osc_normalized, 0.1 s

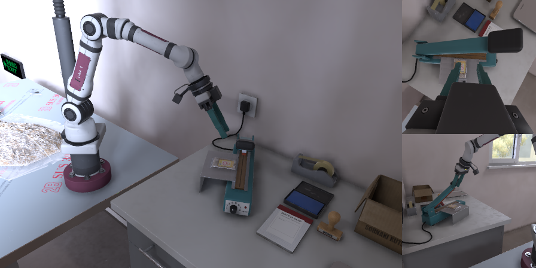R 479 -180 205, 49 -19 -85, -29 -96 5, 36. Camera 323 -984 628, 9 88 -47, 100 -8 5

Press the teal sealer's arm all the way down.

[0.053, -0.092, 0.092, -0.018, -0.013, -0.009, 0.91]
